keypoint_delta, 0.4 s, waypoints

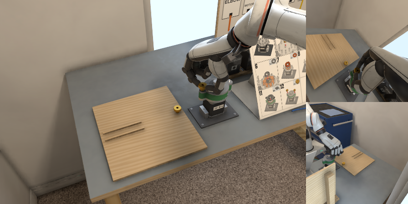R 120 516 617, 0 100 0, -71 0 70, 6, tips 24 46 154, 25 86 155, 9 62 102, -14 57 91, -30 56 82. Camera 635, -5 67 74, 100 7 0

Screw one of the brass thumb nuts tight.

R500499497489500503511499503t502512496i502490496m500500493r500501494l501502495
